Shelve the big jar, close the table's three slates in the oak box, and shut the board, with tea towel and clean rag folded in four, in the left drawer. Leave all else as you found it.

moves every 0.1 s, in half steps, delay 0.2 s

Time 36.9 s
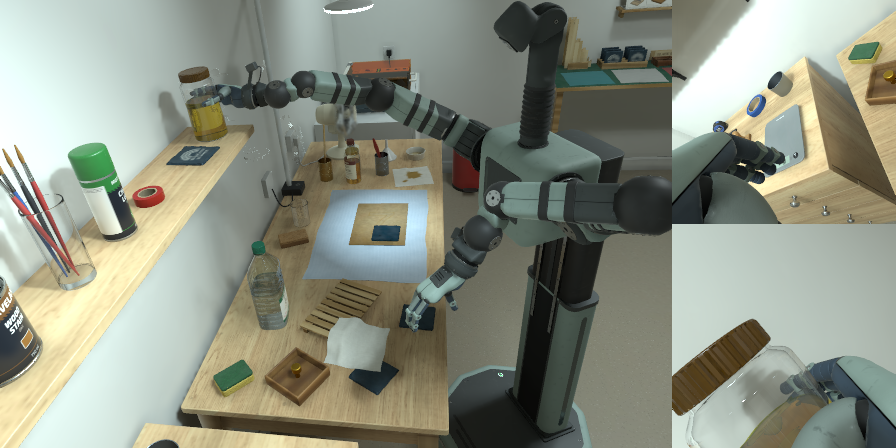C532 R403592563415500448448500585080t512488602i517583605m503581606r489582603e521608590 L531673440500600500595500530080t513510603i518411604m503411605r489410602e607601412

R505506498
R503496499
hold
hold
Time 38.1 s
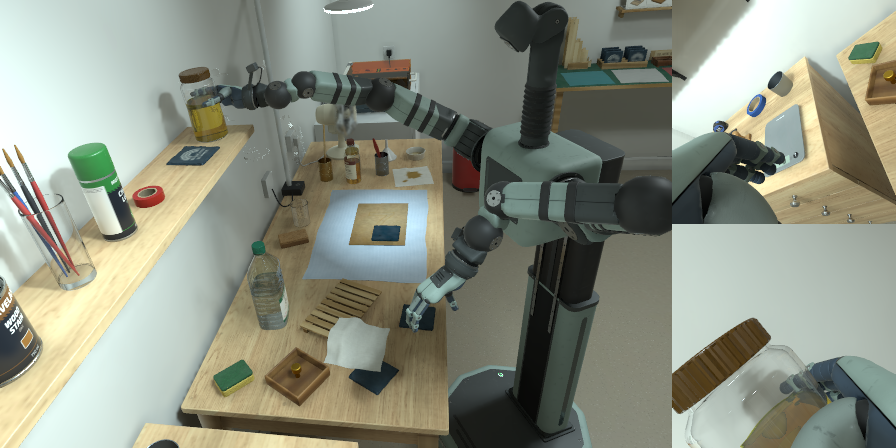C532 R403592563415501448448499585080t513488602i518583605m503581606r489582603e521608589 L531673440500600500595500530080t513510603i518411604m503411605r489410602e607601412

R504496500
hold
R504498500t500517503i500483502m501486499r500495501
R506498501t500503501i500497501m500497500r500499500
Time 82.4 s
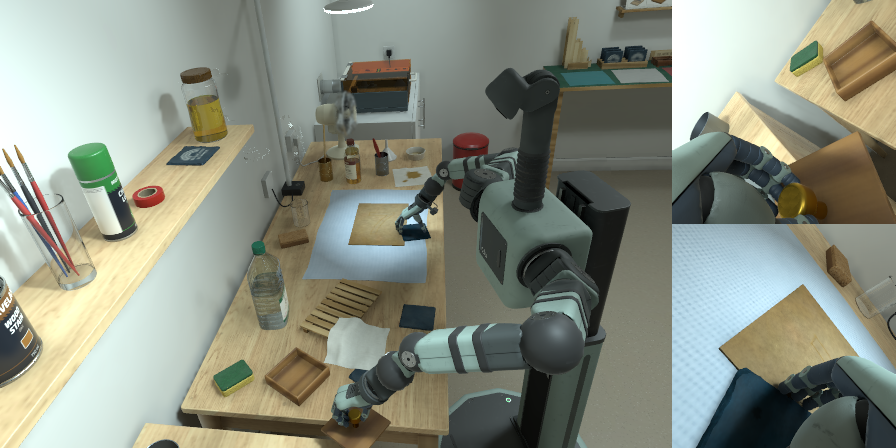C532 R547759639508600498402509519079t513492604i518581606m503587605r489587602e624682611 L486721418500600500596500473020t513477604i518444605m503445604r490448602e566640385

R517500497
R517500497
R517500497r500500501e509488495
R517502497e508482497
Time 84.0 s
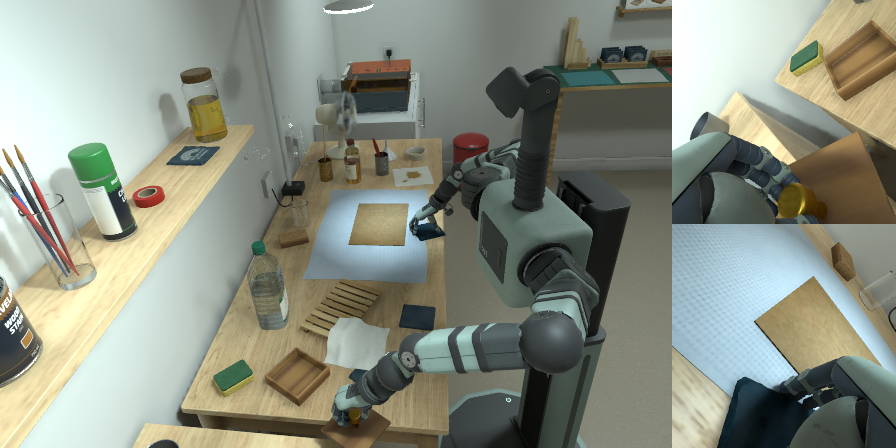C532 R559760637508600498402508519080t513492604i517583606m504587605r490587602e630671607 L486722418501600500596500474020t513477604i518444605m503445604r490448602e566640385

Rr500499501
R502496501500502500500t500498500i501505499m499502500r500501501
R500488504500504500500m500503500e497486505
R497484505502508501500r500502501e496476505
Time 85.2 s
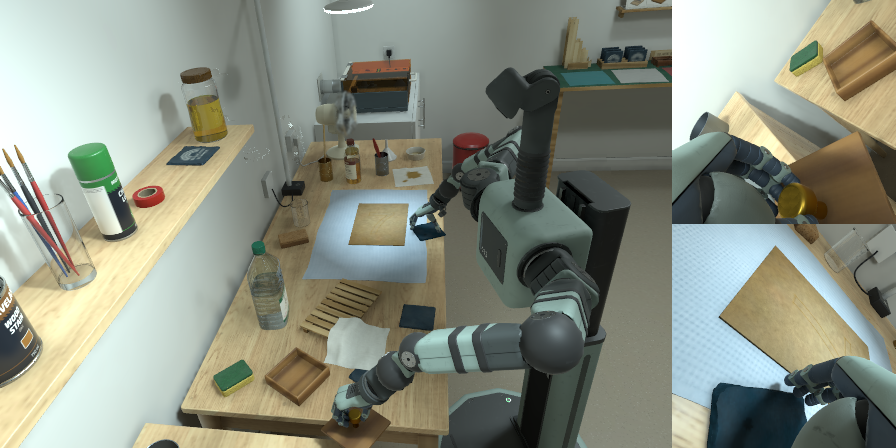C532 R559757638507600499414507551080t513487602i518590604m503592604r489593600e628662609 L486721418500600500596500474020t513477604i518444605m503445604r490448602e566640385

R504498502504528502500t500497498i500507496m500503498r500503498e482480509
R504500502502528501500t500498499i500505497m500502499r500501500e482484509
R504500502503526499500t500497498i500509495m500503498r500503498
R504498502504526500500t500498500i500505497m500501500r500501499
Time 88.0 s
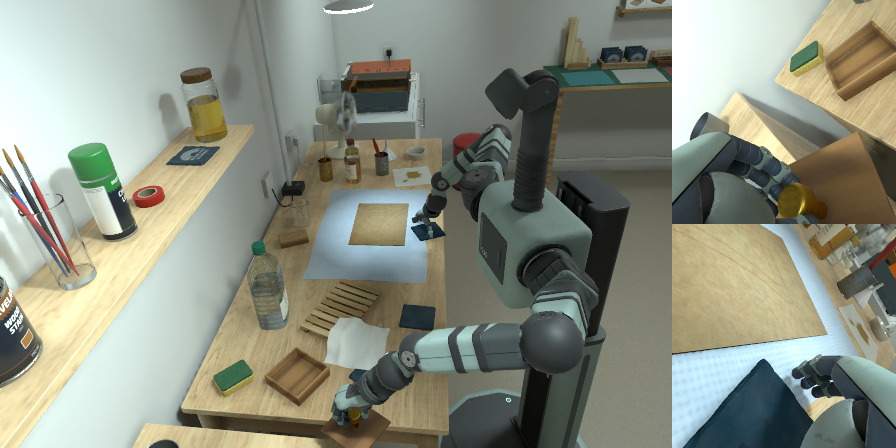C532 R559761642505600502476499597080t513480597i518598598m503600598r489601596e613664618 L486721418500600500596500473020t513477604i518444605m503445604r490448602e566640385

Rt500499499i500502499m500499500
Rt500499499i500501500
Rt500497499
hold
Ri500499500
R502500501
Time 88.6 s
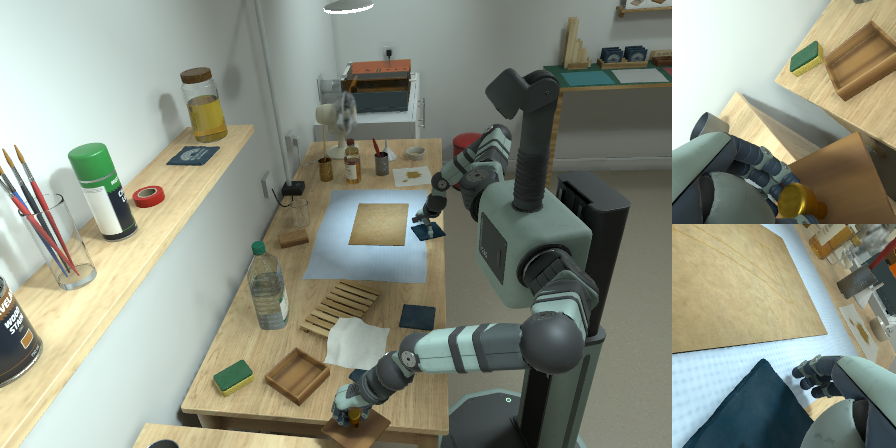C532 R559761642505600502476499597080t513479597i518601598m503600599r489601595e613664618 L486721418500600500596500473020t513477604i518444605m503445604r490448602e566640385

hold
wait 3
R503500499
R503502499
R501504498
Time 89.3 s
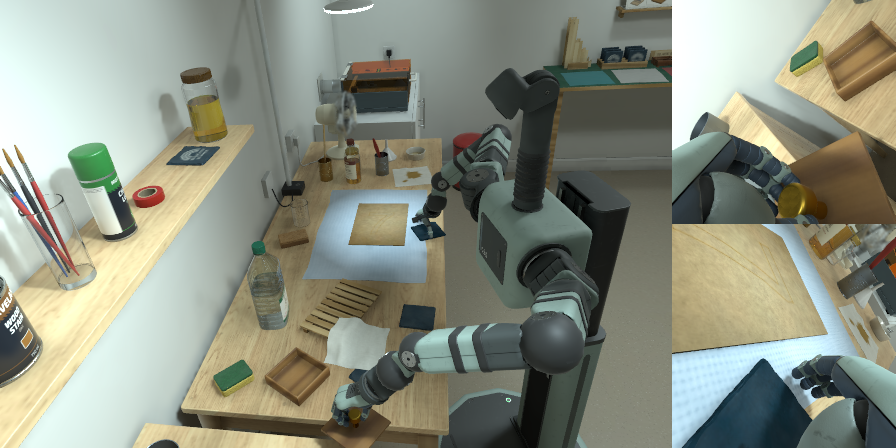C532 R559761642505600502476499597080t513479598i518599598m503600599r489601595e613664618 L486721418500600500596500473020t513477604i518444605m503445604r490448602e566640385

R501504498
R501504498
R503504499
R503504499499502502500
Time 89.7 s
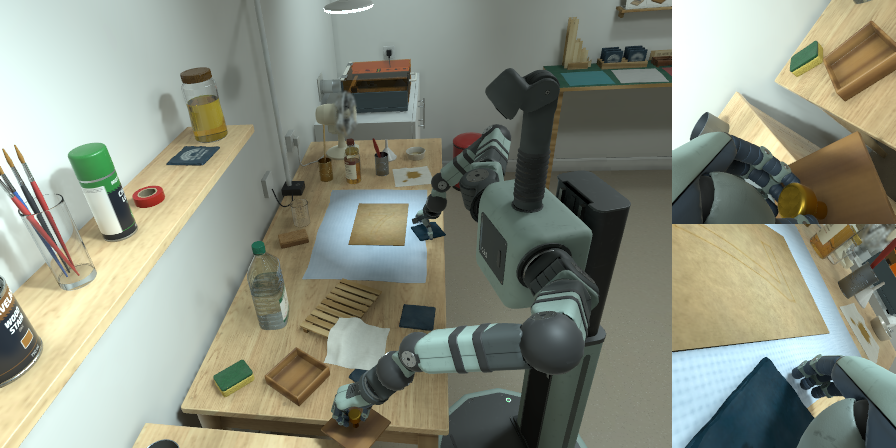C532 R559762642505600502476499597080t513479598i518600598m503600599r489601595e612664618 L486721418500600500596500473020t513477604i518444605m503445604r490448602e566640385

R501504498
R501504498
R501504498
R502500501m501499501
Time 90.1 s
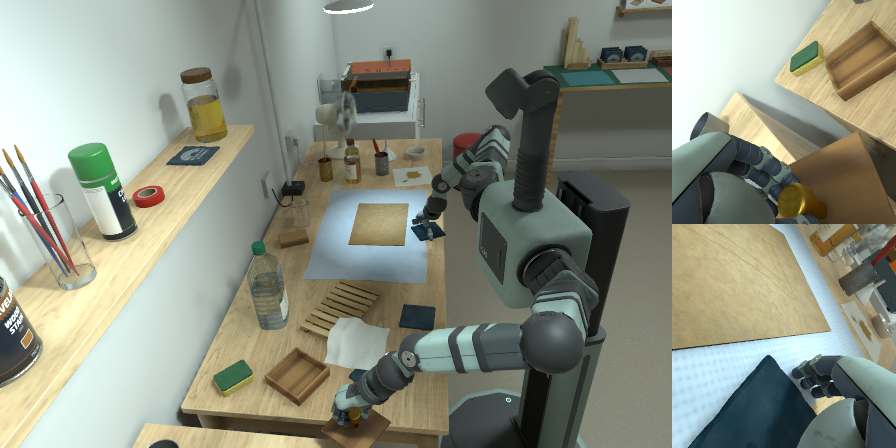C532 R559763642505600502477499597080t513479598i518600598m503601598r489601595e612665618 L486721418500600500596500473020t513477604i518444605m503445604r490448602e566640385

R502498501
hold
R503500499500500500500m501499501
hold
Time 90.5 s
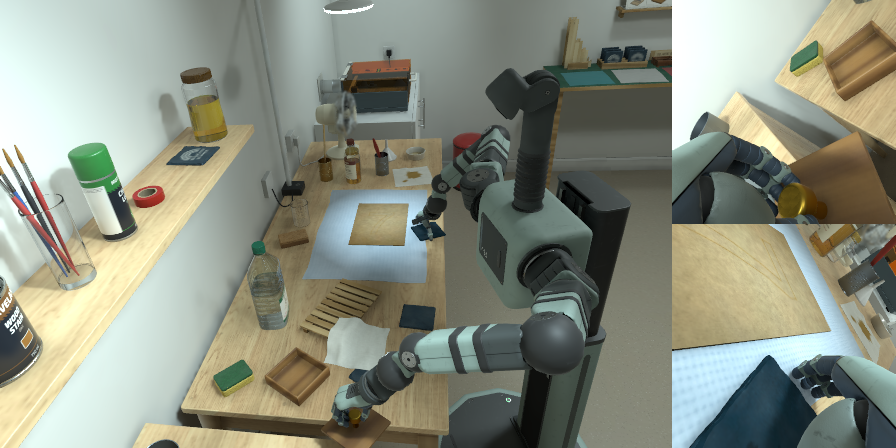C532 R559763642505600502477499597080t513479598i518600597m503601599r489601595e612664618 L486721418500600500596500473020t513477604i518444605m503445604r490448602e566640385

hold
Rt500501500m500498501r500499501
R501498498t500505502i500496502m500494503r500496503
R501496498i500496503r500495503
Rt500504502m500494503r500495503
Rt500498499i500497502r500496502
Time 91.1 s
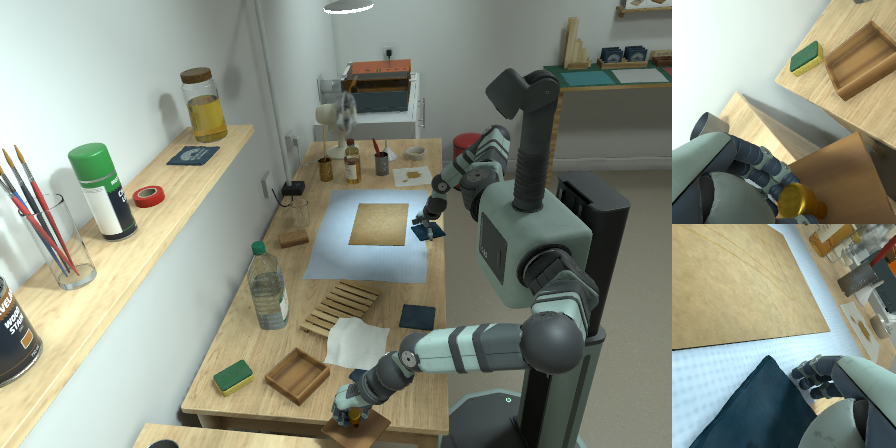C532 R559762642505600502477499597080t513481599i518597599m503598600r489598598e612664618 L486721418500600500596500473020t513477604i518444605m503445604r490448602e566640385

Rt500499499i500500499m500499500r500496503
Rt500503501i500498501m500497501r500496502
Rt500505502i500498501
hold
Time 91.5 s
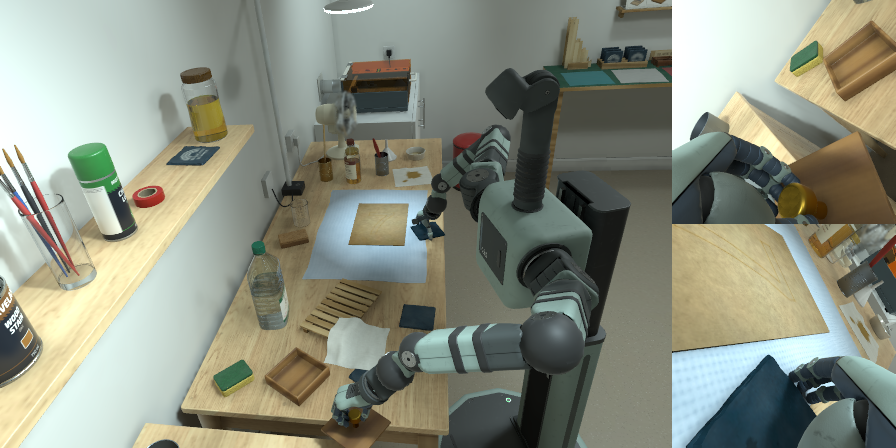C532 R559762642505600502477499597080t513482599i518595600m504598601r489594601e612664618 L486721418500600500596500473020t513477604i518444605m503445604r490448602e566640385

Rt500504502i500497501m500496501
R502500501t500504502m500496502r500499500
Rt500504502
Ri500497502m500496502
Rt500506502i500497502
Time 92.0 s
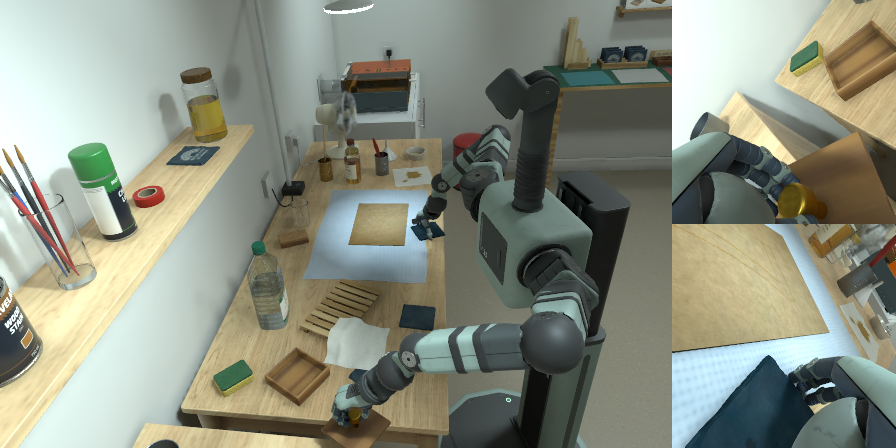C532 R559762642505600502477499597080t513484600i518594601m504596602r489593600e612664618 L486721418500600500596500473020t513477604i518444605m503445604r490448602e566640385

R503502499i500496502m500495502r500501500
R505502498498502499500t500506502i500495502
R507502499498504499500t500506502m500495502
R510502498498508499500r500499500
R513502500498512499500
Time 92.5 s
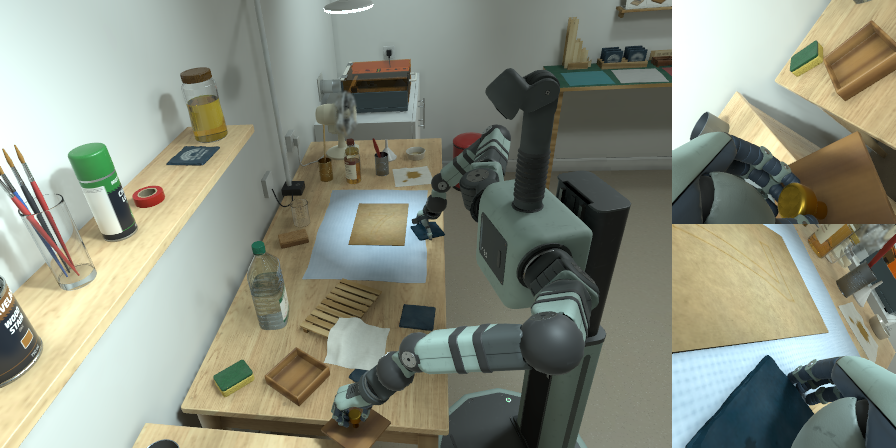C532 R559762642505600502478499597080t513485601i518594602m504596603r489594600e612664618 L486721418500600500596500474020t513477604i518444605m503445604r490448602e566640385

R516504499498512499500t500505501
R516504499498512499500t500504501
R516504499498514499500t500503501i499496501r500501500
R515504501498514499500
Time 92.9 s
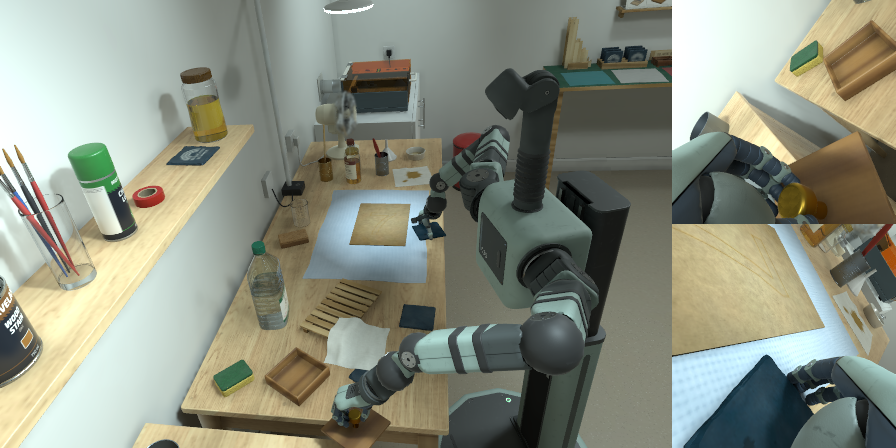C532 R561762641505600502485499599080t513486601i518594602m505596603r489593600e611665618 L486722418500600500596500474020t513477604i518444605m503445604r490448602e566640385

R516504499499514497500
R516504499498514499500r500499500
R516504499498514499500i500496502
R518504500498514499500t499504501
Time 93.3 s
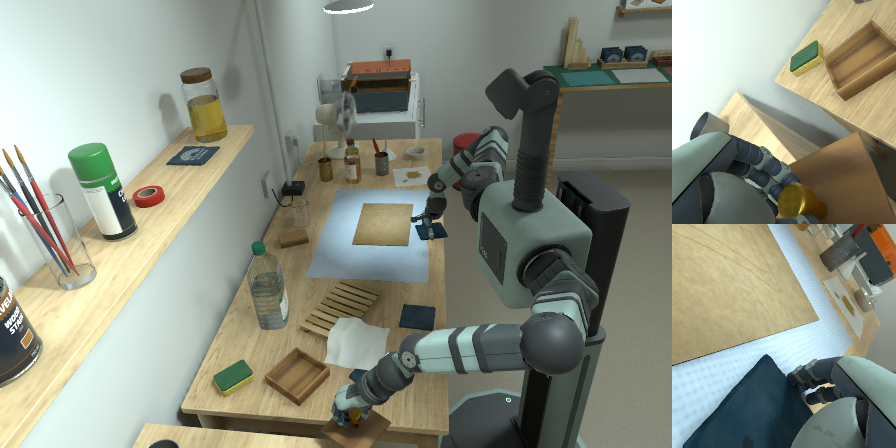C532 R563762641505600501494499600080t513486601i518594601m505595603r489594600e610666619 L486721418500600500596500474020t513477604i518444605m503445604r490448602e566640385

R518506500498514499500r500501500
R518506500498514499500
R521506499498514499500t500502501i499497501
R521506499498514499500t500501500
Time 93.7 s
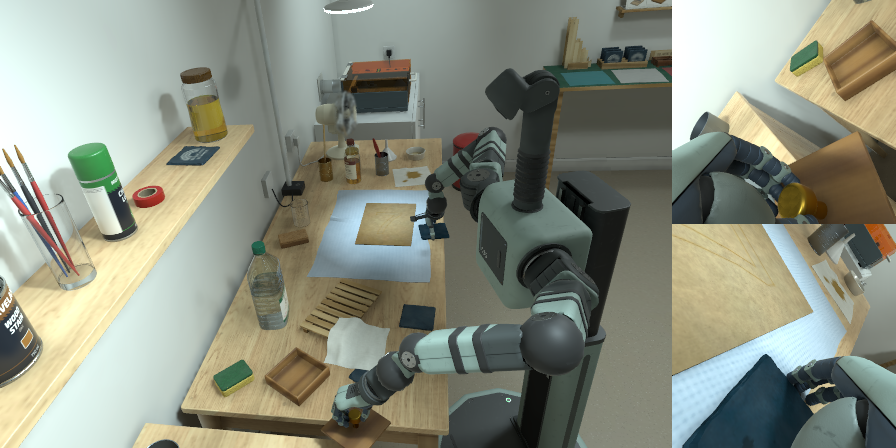C532 R565762641505600501503499600080t513486601i518594602m505595603r489593600e609667620 L486721418500600500596500473020t513477604i518444605m503445604r490448602e566640385

R521506499496514498500r500499500
R519506498496512498500t499501500m498496501
R516506499498510499500i500498501
R512506499497508501500t499503501i500497501m498496501
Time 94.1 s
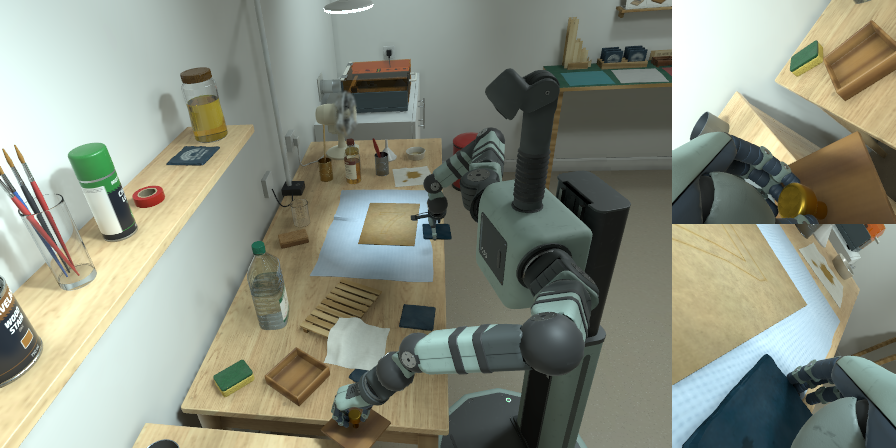C532 R568762641505600500513499599080t513486601i518593602m506595603r489593600e608667620 L486722418500600500596500473020t513477604i518444605m503445604r490448602e566640385

R509506500496506500500i500496501r500501500
hold
hold
Rt500504501m498496502r500499500
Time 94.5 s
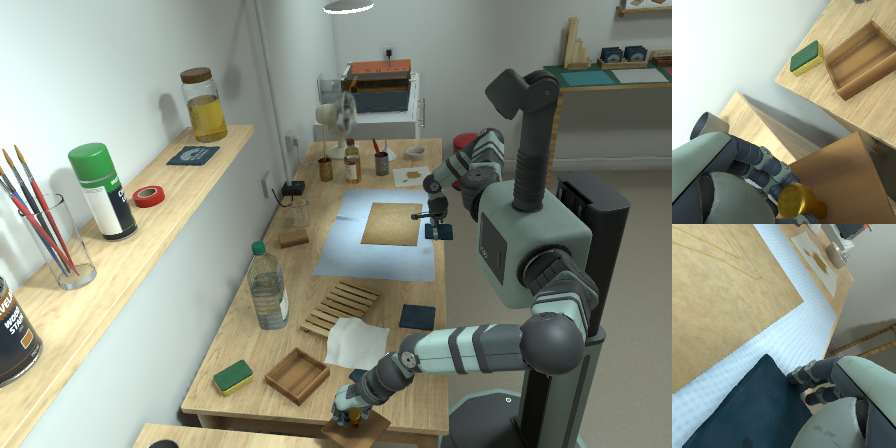C532 R569762641505600500517499599080t513486601i518593602m506595603r489593600e608667620 L486722418500600500596500474020t513477604i518444605m503445604r490448602e566640385

Rt500505502i500495502m498495502
R507508499 Lt504481493m501503499
R512508499
R514510498t500504501i499496502r500501500
Rt500503500i499497501m497496501
R512510499t500502500 Lt501482494i499515495
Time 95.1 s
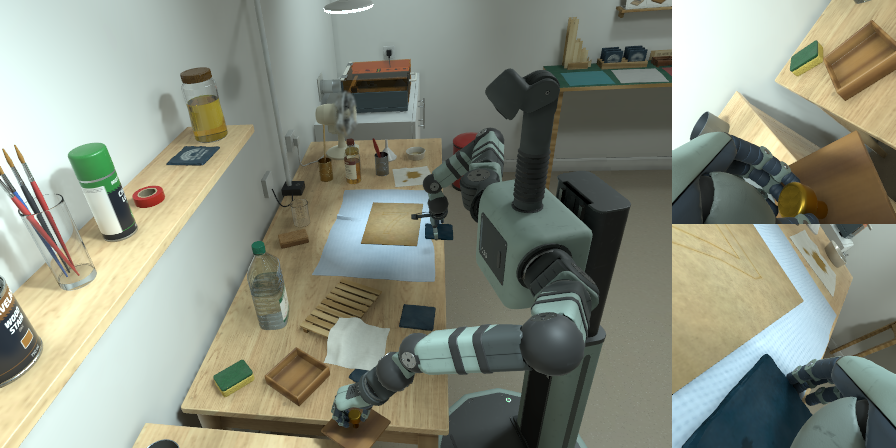C532 R570762641505600500517499599080t513486601i518593602m506594603r489593600e608667620 L486722418500600500596500473020t514477604i518443605m504445604r490448602e566640385

Ri500497501
R507510499t499502501
Rt499505502i500495502m497495502r500499500
R501500503500500500500t499506502
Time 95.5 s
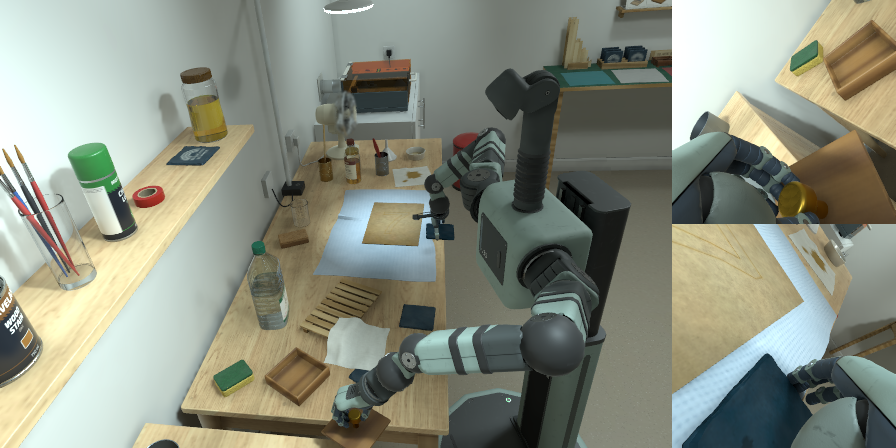C532 R571762640505600500517499599080t513486601i518594602m506595603r489594600e609667620 L486722418500600500596500473020t514477604i518443605m504444604r490448602e566640385

hold
Rm499496501
hold
R504504500
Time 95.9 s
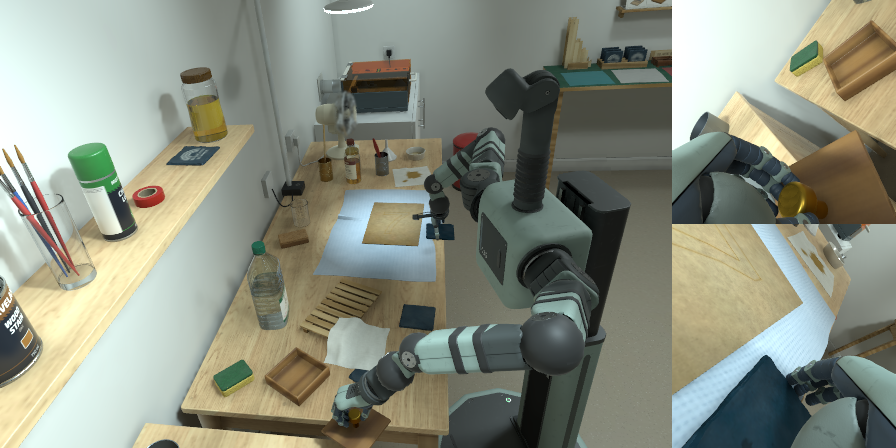C532 R570762641505600501516498599080t512486601i518592602m504593604r489593600e608667620 L486721418500600500596500473020t514477604i518443605m504444604r490448602e566640385

R502500501500500500500
hold
hold
hold
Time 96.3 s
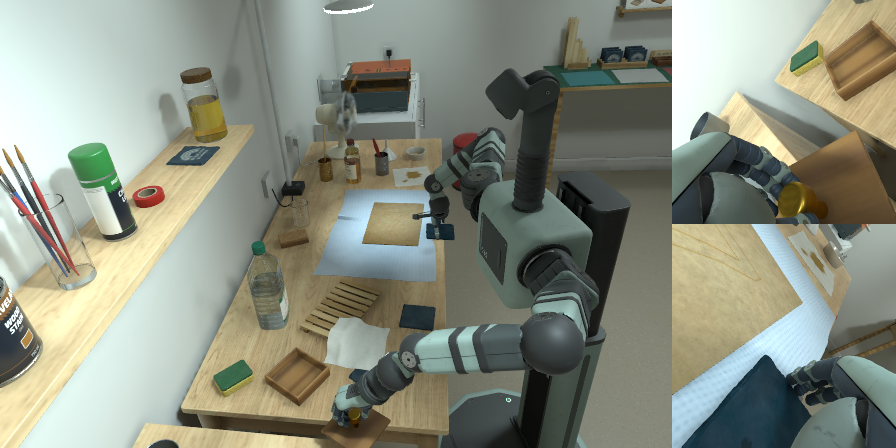C532 R570761641505600501516499599080t513487602i518592602m504593604r489593600e608667620 L486721418500600500596500473020t514477604i518443605m504444604r490448602e566640385

Ri500496502r500501500
Rt499501500i500499500m500500499r500503499
Rt502495498i500505497m500505497r500507496
Rt501490495i500509494m500509494r500508495
Rt502490494i500509494m500509495r500507495
Rt499493495i500506496
Rt498498498
